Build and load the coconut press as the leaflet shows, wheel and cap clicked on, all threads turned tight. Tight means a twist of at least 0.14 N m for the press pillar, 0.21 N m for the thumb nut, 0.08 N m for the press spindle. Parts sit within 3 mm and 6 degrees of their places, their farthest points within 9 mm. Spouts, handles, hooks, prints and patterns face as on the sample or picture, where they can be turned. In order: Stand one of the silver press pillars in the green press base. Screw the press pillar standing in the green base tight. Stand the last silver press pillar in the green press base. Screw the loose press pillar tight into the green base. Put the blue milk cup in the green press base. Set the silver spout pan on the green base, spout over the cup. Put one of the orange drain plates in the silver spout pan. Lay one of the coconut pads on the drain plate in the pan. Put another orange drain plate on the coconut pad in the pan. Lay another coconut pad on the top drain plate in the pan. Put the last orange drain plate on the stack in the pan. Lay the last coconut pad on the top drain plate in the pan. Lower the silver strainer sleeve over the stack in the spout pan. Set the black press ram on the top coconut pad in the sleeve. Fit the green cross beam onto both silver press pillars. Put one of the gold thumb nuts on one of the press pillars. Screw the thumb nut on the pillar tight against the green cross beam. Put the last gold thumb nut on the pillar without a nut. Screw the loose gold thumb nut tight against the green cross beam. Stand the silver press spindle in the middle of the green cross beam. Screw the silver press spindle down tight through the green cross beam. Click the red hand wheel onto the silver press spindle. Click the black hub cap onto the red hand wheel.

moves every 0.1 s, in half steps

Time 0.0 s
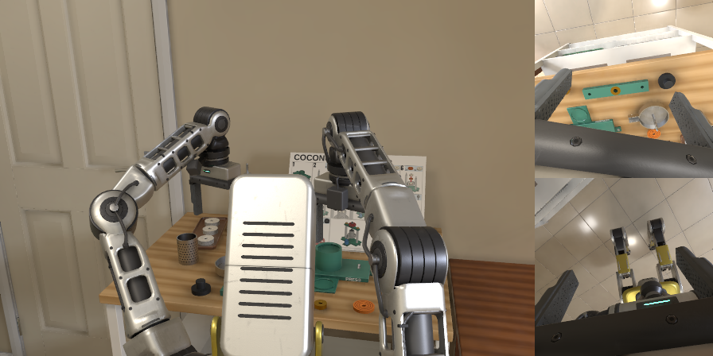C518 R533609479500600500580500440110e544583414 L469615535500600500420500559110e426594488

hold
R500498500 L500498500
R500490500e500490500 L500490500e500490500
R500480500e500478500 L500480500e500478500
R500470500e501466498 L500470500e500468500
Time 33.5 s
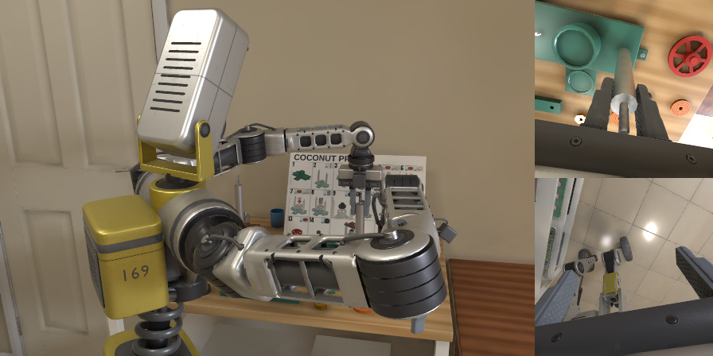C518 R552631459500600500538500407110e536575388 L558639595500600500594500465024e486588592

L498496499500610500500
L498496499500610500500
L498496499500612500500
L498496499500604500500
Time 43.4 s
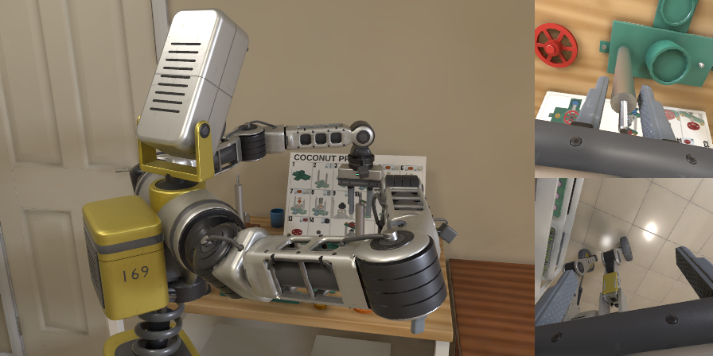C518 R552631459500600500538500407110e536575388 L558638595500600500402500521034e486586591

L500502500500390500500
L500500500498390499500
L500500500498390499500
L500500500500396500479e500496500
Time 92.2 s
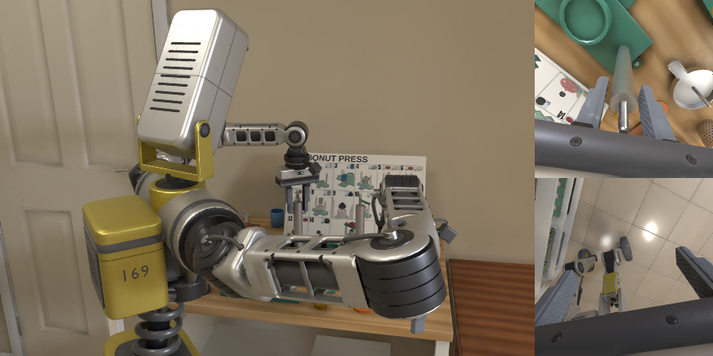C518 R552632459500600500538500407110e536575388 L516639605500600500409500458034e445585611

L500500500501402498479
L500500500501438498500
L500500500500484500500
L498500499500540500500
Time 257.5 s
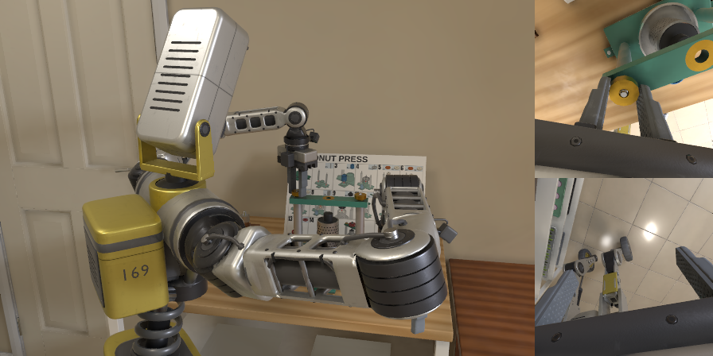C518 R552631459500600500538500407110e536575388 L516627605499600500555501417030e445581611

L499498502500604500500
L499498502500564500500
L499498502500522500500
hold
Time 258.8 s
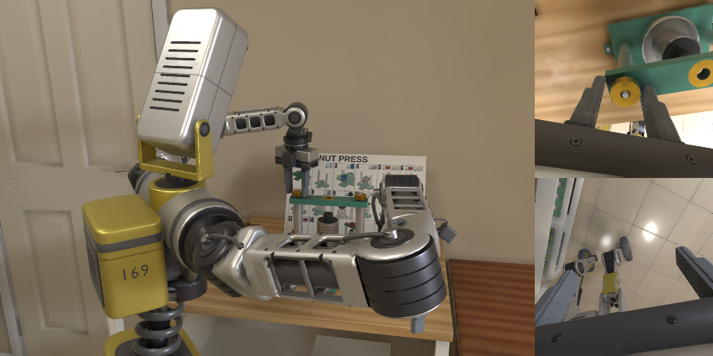C518 R552631459500600500538500407110e536575388 L516627605499600500585501447041e445581611

L501500498500394500500
L500500500500396500500
L500500500500396500500e498494499
L500500500500394500500
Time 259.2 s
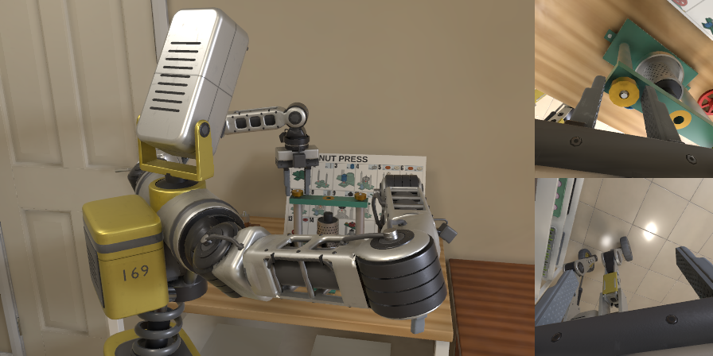C518 R552631459500600500538500407110e536575388 L516627605499600500597501523041e445580610

L501500498500396500500
L498500499500396500500
L500500500500394500500e496490498
L500500500500394500500
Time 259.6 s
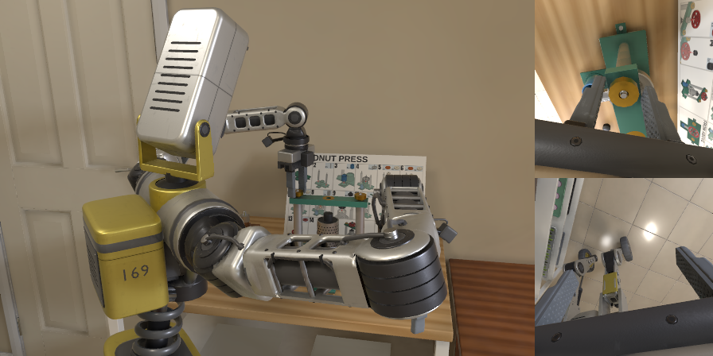C518 R552631459500600500538500407110e536575388 L516627605499600500552501586041e445579610

L500500500500396500500
L500500500500396500500
L500500500498394499500e498494499
L500500500498394499500
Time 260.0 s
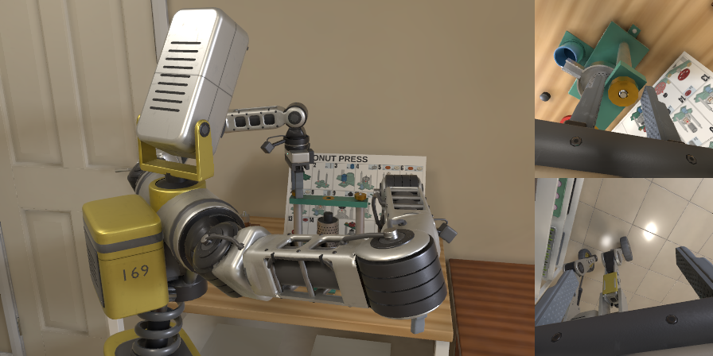C518 R552631459500600500538500407110e536575388 L516627605500600499476501597041e445578610

L500500500500396500500
L500500500500396500500
L500500500500394500500e501492498
L500500500500394500500
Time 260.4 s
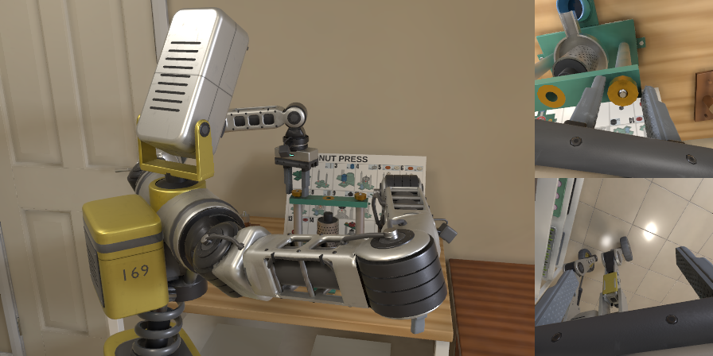C518 R552631459500600500538500407110e536575388 L516627605500600499414501551041e444577610

L500498500500396500500
L500500500500396500500e496492498
L500500500500394500500
L502500501500402500479
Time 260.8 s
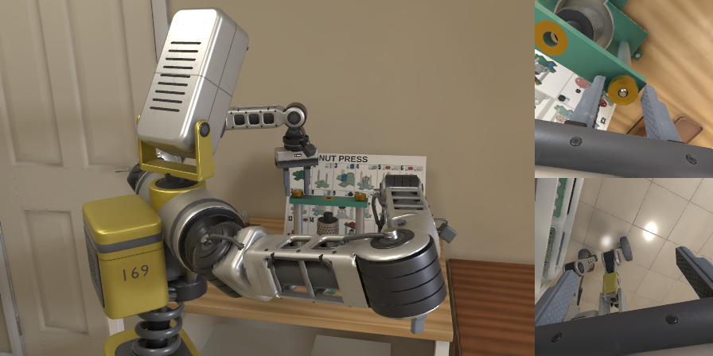C518 R552631459500600500538500407110e536575388 L516627605500600500403500474041e444575610

L502500501500438500500
L500500500500484500500
L500500500501538498500
L500500500500582500500e500500500
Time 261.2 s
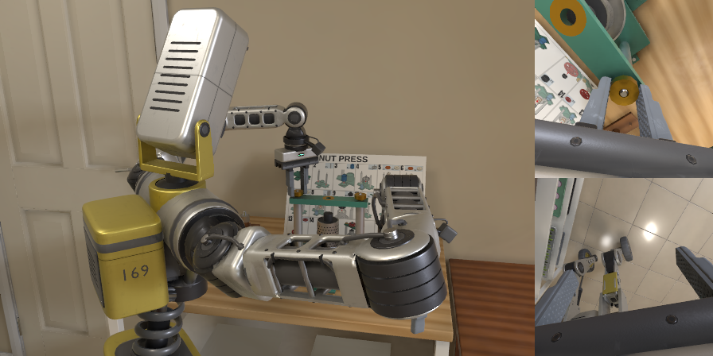C518 R552631459500600500538500407110e536575388 L516627605501600500408501460030e444576610

L500500500500600500500
L500500500500604500500
L500500500500604500500
L498500499500604500500e500500500
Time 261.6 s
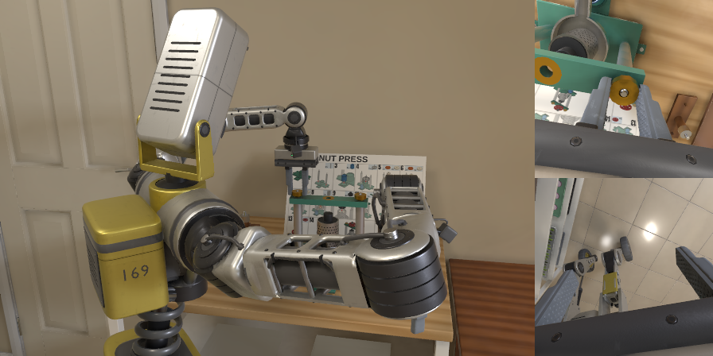C518 R552631459500600500538500407110e536575388 L517627605501600499406501535029e444577610

L498500499500604500500
L498500499500604500500
L497500501500604500500
L497500501500604500500e500500500
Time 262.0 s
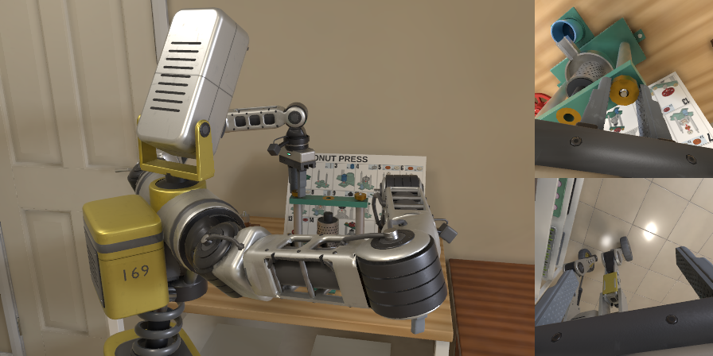C518 R552632459500600500538500407110e536575388 L517627605500600499459501591029e445578610

L497500501500604500500
L497500501500604500500
L497500501500604500500
L497500501501604498500e500500500
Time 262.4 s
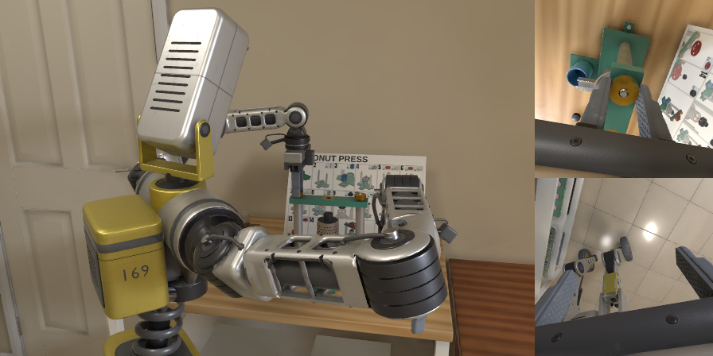C518 R552631459500600500538500407110e536575388 L517627605499600499535501594029e445579610

L497500501501604498500
L497500501502604501500
L497500503502602501500
L497500503501602498500e497500501
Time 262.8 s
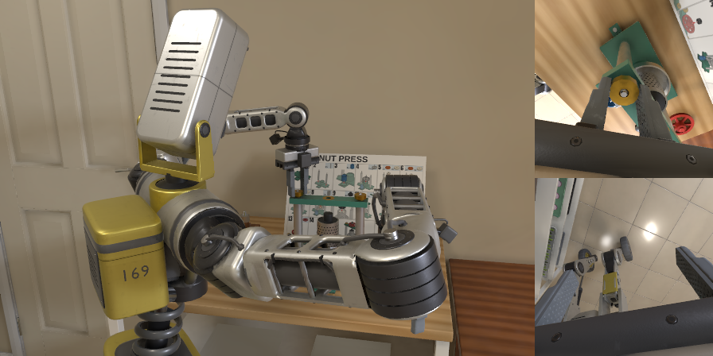C518 R552631459500600500538500407110e536575388 L517627605499600499591501542029e445580610

L497500503501604498500
L498500504503604499500
L499500502503604499500
L499498502501596498500
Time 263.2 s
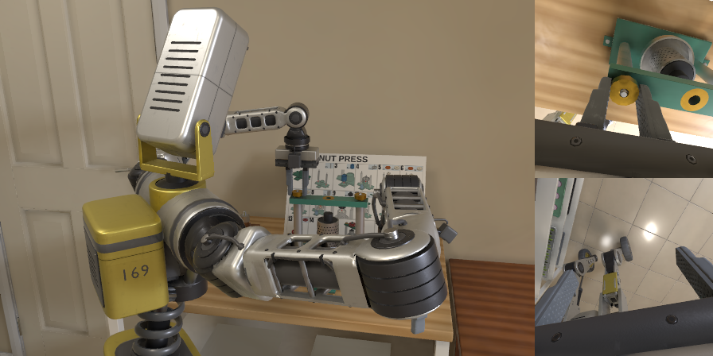C518 R552631459500600500538500407110e536575388 L516627605499600500594501466029e446581610

L498498504501560498500e496498500
L499498502501524498500
hold
hold
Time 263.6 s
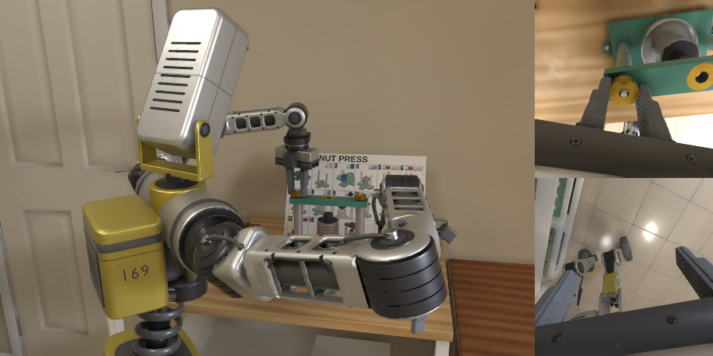C518 R552632459500600500538500407110e536575388 L516627605500600500583500444029e445580610

L499498502502550501500
L499498502502594501500
L499498502502612501500e500500500
L497500501500608500500
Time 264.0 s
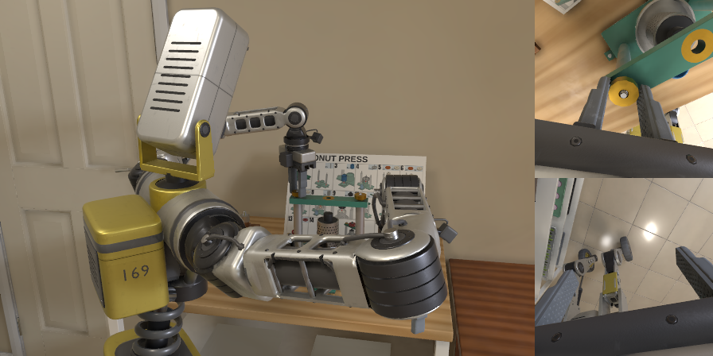C518 R552631459500600500538500407110e536575388 L517627605500600501543500410032e445581611

L497500501502570501500
hold
hold
hold
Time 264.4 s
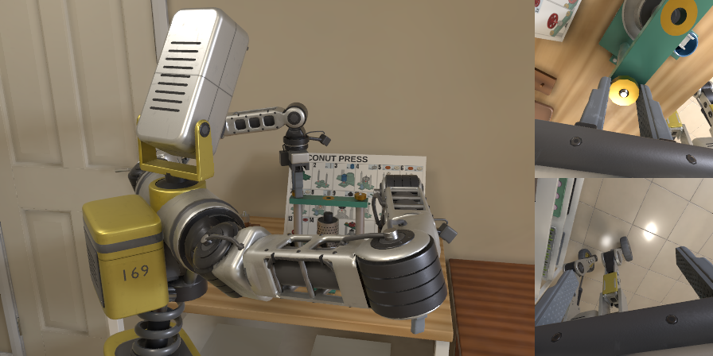C518 R552631459500600500538500407110e536575388 L516627605500600501514501401030e445581611

L499500502500500500514
hold
hold
hold
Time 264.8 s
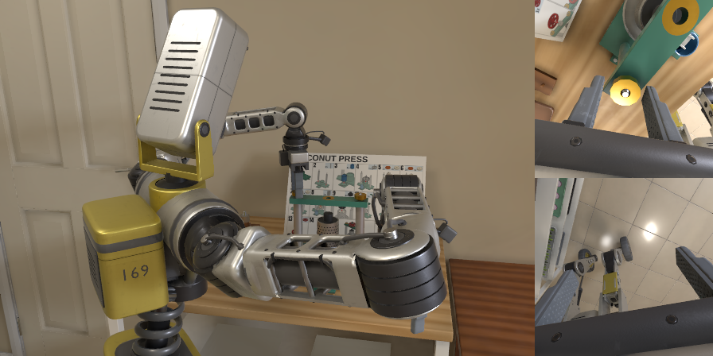C518 R552631459500600500538500407110e536575388 L516627605500600501514500401044e445582611

L500490500
L500476500
L494466508500494500500
L482466525500482500500
